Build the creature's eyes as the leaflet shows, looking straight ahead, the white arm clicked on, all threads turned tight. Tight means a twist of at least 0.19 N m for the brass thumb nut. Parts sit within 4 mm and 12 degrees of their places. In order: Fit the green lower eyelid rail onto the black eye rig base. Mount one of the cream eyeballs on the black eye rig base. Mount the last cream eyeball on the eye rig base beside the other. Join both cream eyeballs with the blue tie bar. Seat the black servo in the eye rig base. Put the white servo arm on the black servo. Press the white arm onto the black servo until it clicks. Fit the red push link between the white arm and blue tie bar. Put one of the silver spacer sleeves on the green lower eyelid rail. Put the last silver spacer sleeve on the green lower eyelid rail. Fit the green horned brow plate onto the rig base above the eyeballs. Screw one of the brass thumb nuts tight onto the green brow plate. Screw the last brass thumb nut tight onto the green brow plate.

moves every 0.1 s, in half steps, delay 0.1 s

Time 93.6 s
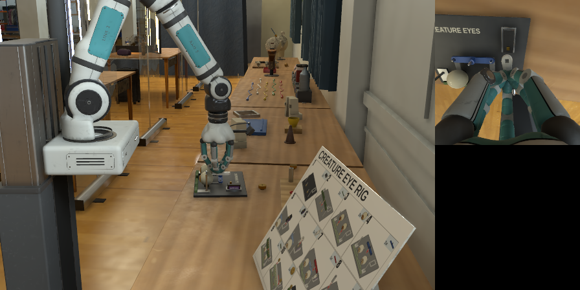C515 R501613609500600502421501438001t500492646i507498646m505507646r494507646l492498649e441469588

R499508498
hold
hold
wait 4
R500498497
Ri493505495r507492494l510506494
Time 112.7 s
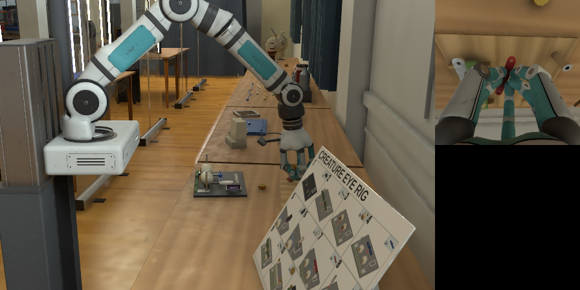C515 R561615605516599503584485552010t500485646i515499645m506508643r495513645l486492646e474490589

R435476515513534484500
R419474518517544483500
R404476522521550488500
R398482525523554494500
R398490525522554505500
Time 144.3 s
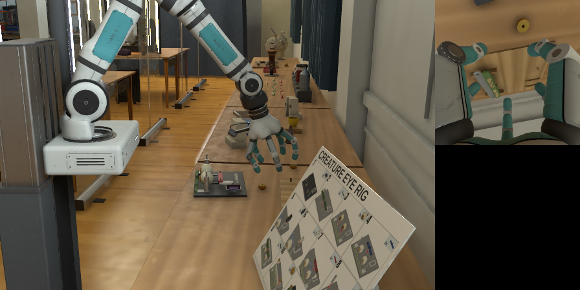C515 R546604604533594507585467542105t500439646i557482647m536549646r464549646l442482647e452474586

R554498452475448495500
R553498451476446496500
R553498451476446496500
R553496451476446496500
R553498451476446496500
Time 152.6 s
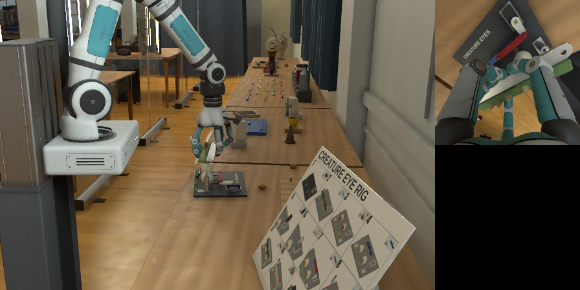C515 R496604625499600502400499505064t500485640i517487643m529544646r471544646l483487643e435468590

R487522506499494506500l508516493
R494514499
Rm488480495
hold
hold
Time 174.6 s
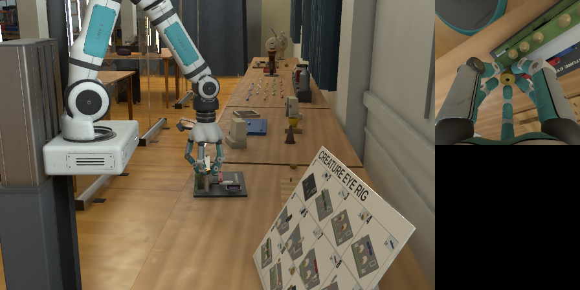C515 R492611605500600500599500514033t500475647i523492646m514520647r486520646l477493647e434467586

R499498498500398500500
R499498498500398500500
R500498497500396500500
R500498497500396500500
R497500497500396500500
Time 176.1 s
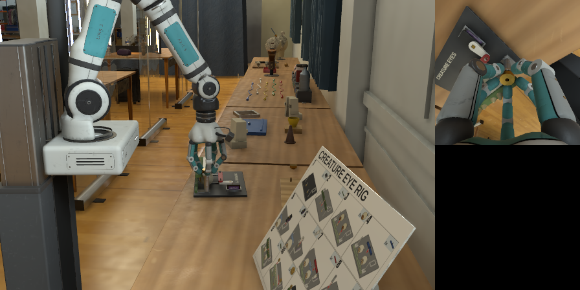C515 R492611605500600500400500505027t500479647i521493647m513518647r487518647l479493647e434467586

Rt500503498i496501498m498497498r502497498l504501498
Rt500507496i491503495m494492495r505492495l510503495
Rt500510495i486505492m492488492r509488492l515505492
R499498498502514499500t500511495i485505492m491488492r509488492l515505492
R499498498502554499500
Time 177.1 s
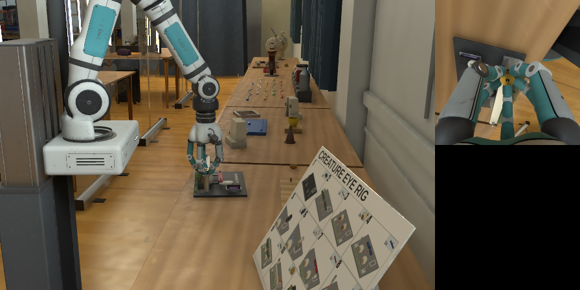C515 R492612605500600500429500570019t500483646i517494646m511514645r489514645l483495646e434467586

R499498498500604500500
R499498498500604500500
R499498498500604500500
R499498498502604499500
R499498498502604499500
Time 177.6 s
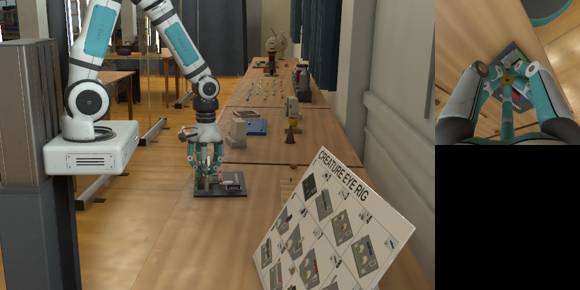C515 R492612605500600500520500598019t500483646i517494646m510514645r489514645l483495646e435467586

R500498497501604502500m490488492r510488492l517502491
R500498497501602502500
R499498498500604500500
R499498498500604500500
R499498498502604499500
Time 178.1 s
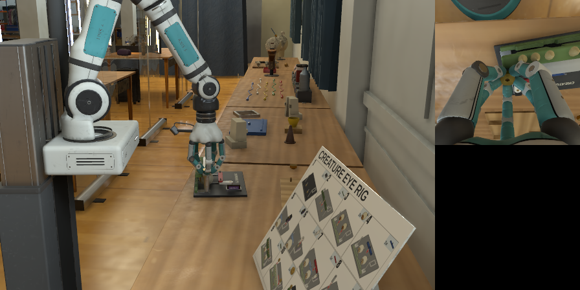C515 R492612605500600500593500537019t500483646i517494646m510514645r490515646l483495646e435467586

R499498498502604499500
R499498498500604500500
R499498498500604500500
R499498498500604500500
R499498498500604500500
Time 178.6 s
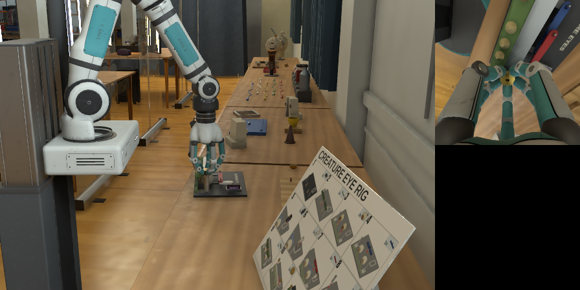C515 R492612605500600500582500443019t500483646i517494646m510514646r490515646l483495646e435467586

R500498497502604499500
R500498497502604499500
R499498498500604500500
R499498498500604500500
R499498498500604500500
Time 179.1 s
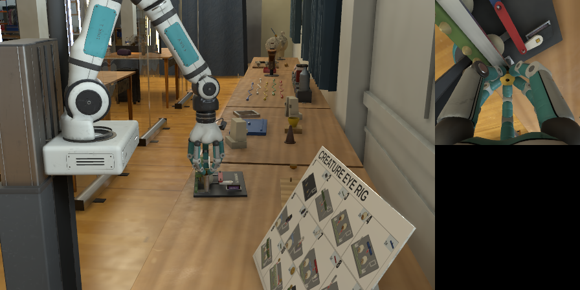C515 R492612605500600500497500400019t500483646i517494646m510514646r489514646l483495646e435467586

R499498498500604500500
R499498498502604499500
R499498498502600499500
R499498498500568500500
R499498498500526500500t500509495i486505492m491490493r509490493l515501492
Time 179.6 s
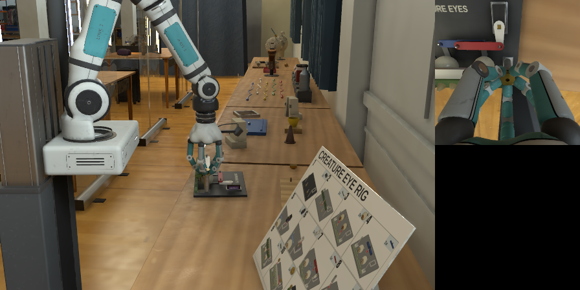C515 R492612605500600500417500444019t500483646i517494646m510514646r490514646l483495646e435467586

R499496498t500504498i494502497m496496497r504496497l506501497
R499496498500494500500t500499500i501500500m501500500r499500500l499500500
R499496498500460500500
R499496498500420500500t500499500m500501500r500501500
R499496496500402500500i500499500r500501500l499500500
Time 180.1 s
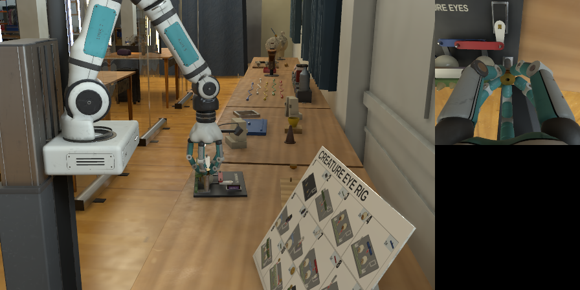C515 R492611605500600500427500431023t500481646i519494646m511516646r488515646l482494646e434467586

R499498496500398500500t500498500i502499500m501501500r500502500l498499500
R499498498500396500500t500496499i503499499m503503499r498503499l496499499
R499498498500396500500m503502499l496499499
R499498498500396500500t500498500i502499500m502502500r499502500l497499500
R499500498500396500500t500499501i502499501r499501501
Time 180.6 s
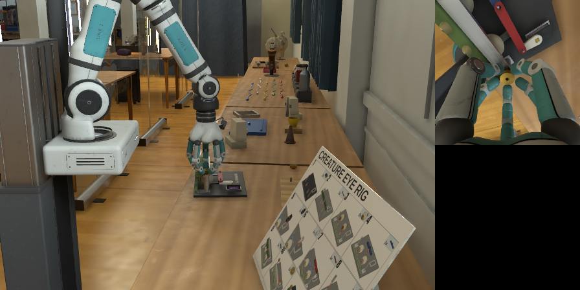C515 R492611605500600500517500401030t500477646i521493645m514518645r486519645l478493645e434467586

R499500498500398500500t500499501m501501501r499501501
R497498497500398500500m501501501
R497498497500396500500
R500498497500396500500i501500500
R500500497500396500500m500501500l499500501
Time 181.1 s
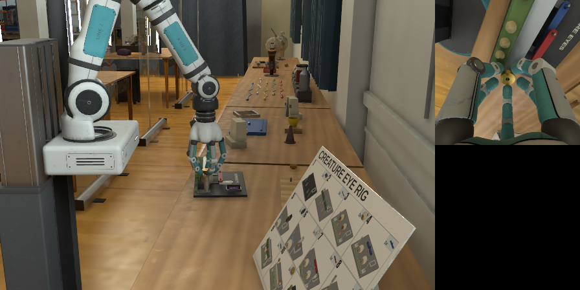C515 R492611605500600500592499460033t500476647i523492646m515519647r486520646l477492646e434467586

R499500498500396500500
R499498498500398500500
R499498498500398500500
R499498498500396500500
R497498497500396500500
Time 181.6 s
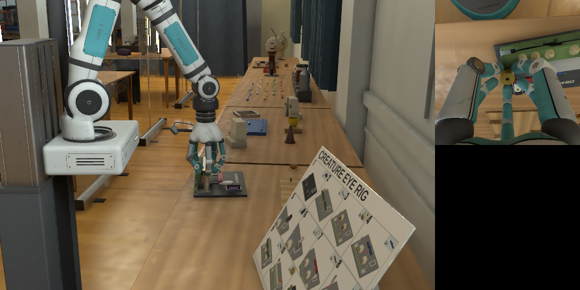C515 R492611605501600500584500554033t500476647i524492646m515520647r486520646l476492647e434467586

R499498498500398500500
R499500498500398500500
R499500498500396500500
R500498497500396500500
R500498497500396500500
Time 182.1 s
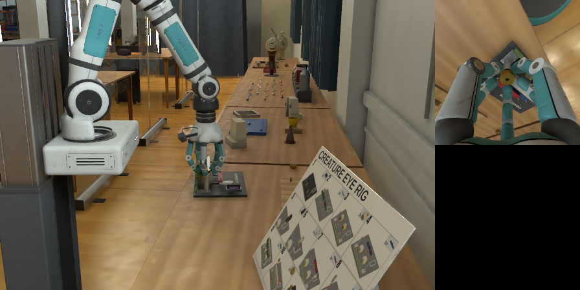C515 R492611605500600500501500600033t500476647i524492646m515520647r486520646l476492647e434467586

R497498497499396498500
R497498497499398498500
R499498498500398500500
R499500498500396500500
R499500498500396500500t500503500i497501500m498497500r502498500l504501500
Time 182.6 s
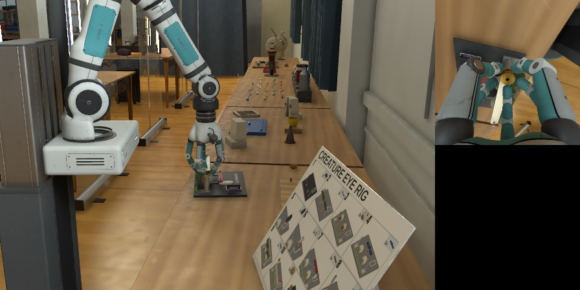C515 R492611605500600500417500556033t500476647i524492646m515520647r486520646l476492647e434467586

R499498498500396500500t500505500i496501500m497496500r503497500l505502500
R499498498500416500500t500505500m497496500r503496500l506502500
R499498498500458500500t500504500i496501500m497496500r503496500
Rt500502499i497501499m498497499r502497499l504501498
Rt500506496i492503495m495493495r505493495l509503494
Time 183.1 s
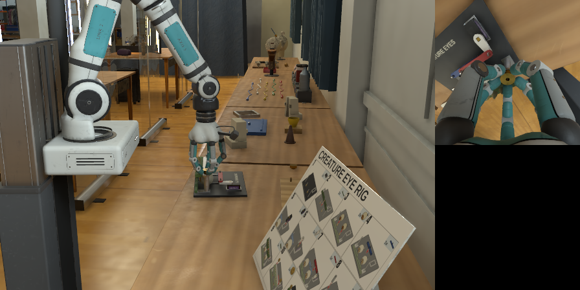C515 R492611605500600500400500491023t500481647i519494646m512516647r488516647l482494647e434467586

Rt500511494i486505492m491488491r509487491l515505491
R499498496502520499500t500512493i485505491m490487490r510486490l516505491
R499498496502562499500i486505492m491487491
R499498498500592500500
R499496498500604500500m491488492
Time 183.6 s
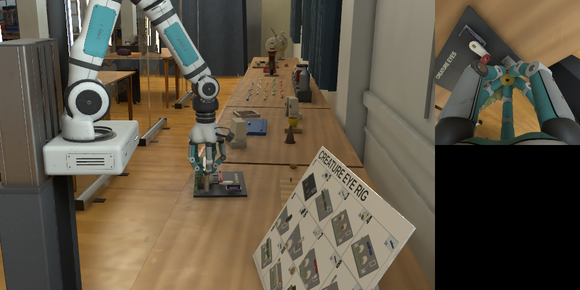C515 R492612605501600500402500522020t500482645i516494645m510514645r490515646l483496645e434467586

R499496498500604500500l515503492
R499496498500604500500
R499496498500604500500
R499498498500604500500
R499498498502604499500i488507493r508486491
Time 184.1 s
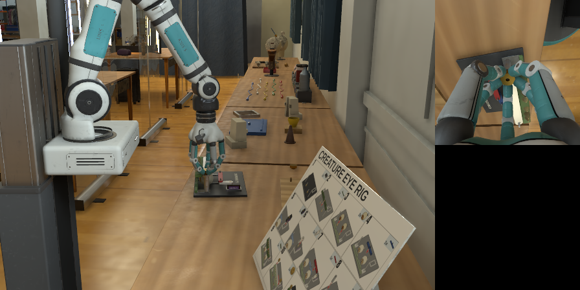C515 R492612605500600500465500594020t500482645i517493645m511514645r490515645l483496645e435467586

R499496498502604499500
R499496498500604500500
R499498498501604502500
R499496498501604502500
R499496498500604500500
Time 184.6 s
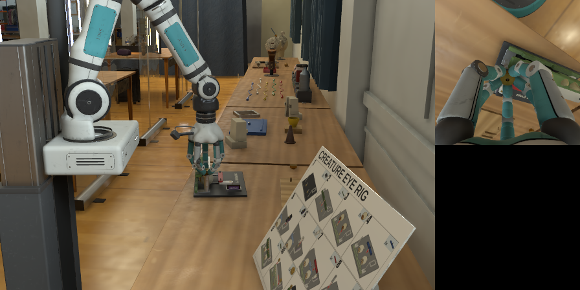C515 R492612605500600500559500581020t500482645i517494645m510514645r489515645l483495645e435467586

R499498498500604500500
R499496498502604499500
R499496498502604499500l515502492
R499498498500604500500
R499498498500604500500
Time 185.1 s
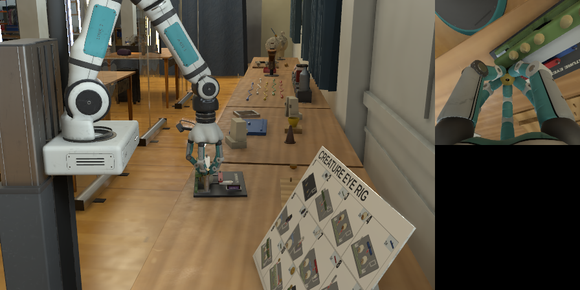C515 R492612605500600500600500494020t500482645i517494645m510514645r489515645l484495645e435467586

R499496498500604500500
R499496498500604500500
R499498498502604499500
R500498497502604499500
R500496497500604500500
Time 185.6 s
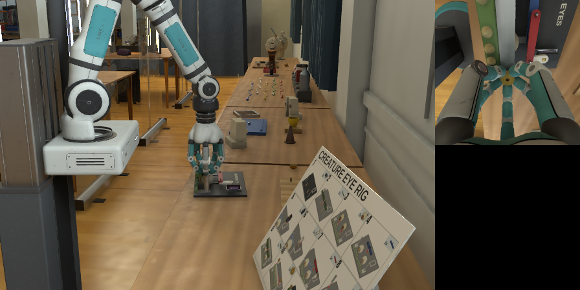C515 R492612605500600500550500413020t500482645i517494645m510514645r489515645l484495645e435467586

R499496498500602500500
R499498498500602500500
R499498498502604499500
R499498498500604500500
R500498497500604500500
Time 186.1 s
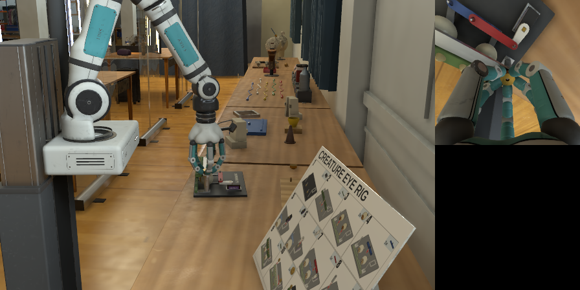C515 R492612605500600500455500411020t500482645i517494645m510514645r489515645l484495645e435467586

R500498497500598500500
R499496498500560500500
R499496498499520498500t500508496i491505495m493491494r507489493l512502494
R499496498499500498500t500503499i497502498m498497498r502496498l504501498
R499494498500488500500t500499500i501500500m500501500r500501500l499500500
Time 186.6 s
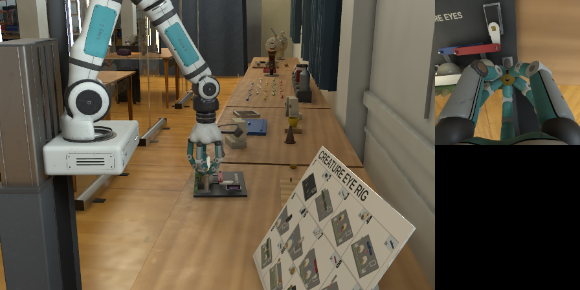C515 R492612605500600500414500448020t500482646i517494645m510515645r489515646l483495646e435467586

R500494497500454500500
R499496498500416500500m500500499r500501500
R497496497500400500500t500499499i501499499m501500499r500500499l500500499
R497498497500396500500t500497500i503499500m502501500r498502500l498500500
R499500498500396500500i503498500m502501500l498500499
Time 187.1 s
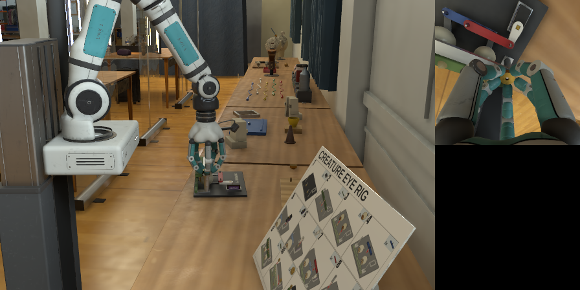C515 R492611605500600500462500407024t500480645i519494645m511517645r488516646l481493646e434467586

R499500498500396500500i502499500
R499498498500398500500t500498500i502499500m502502500r499502500l497499500
R497498497501398502500i502500501m502502501l497499501
R497498497501396502500t500498501r499501501
R500500497500396500500r499501501
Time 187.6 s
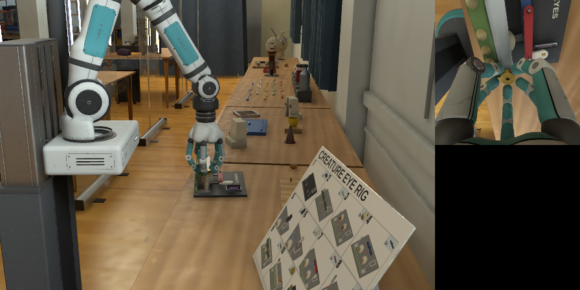C515 R492611605500600500556500417031t500476646i522492645m514519646r486519646l478493646e434467586

R499500498500396500500i501500501
R499498498500396500500
R499498498500398500500
R499498498500398500500
R499498498500396500500
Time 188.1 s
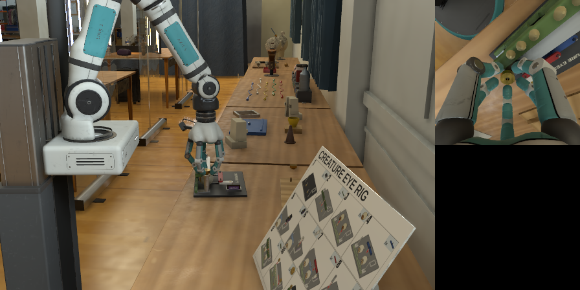C515 R492611605500600500600500502033t500475647i524492647m514519646r485520647l477493646e434467586

R499498498500396500500
R499500498500398500500
R500500497500398500500
R500498497500396500500
R497498497500396500500
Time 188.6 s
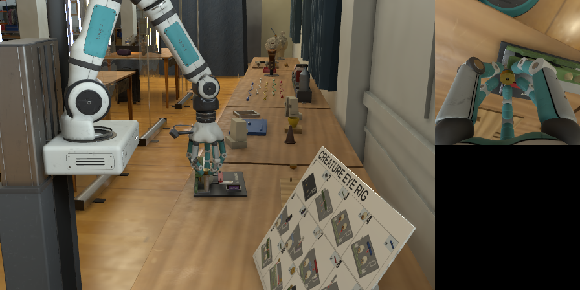C515 R492611605500600500554500584033t500475647i524492647m514519646r485520647l477493646e434467586

R497498497500396500500
R499498498500396500500
R499498498500398500500
R499500498500398500500
R499500498500396500500
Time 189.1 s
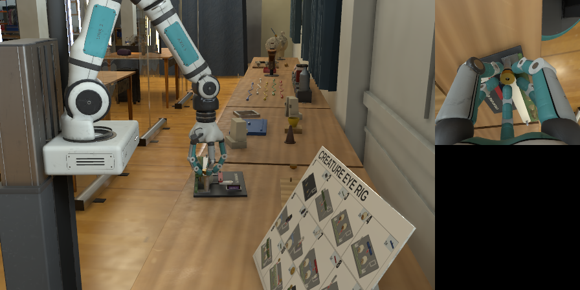C515 R492611605500600500459500591033t500475647i524492647m514519646r485520647l477493646e434467586

R499498498500396500500
R499498498500396500500t500501500i499500500r501499500
R500498497502398499500t500504500i496501500m498497500r503496500l503501500
R500498497502398499500t500505500i495501500l504501500
R497498497500424500500t500505500i495502500m497496500r503496500l504501500
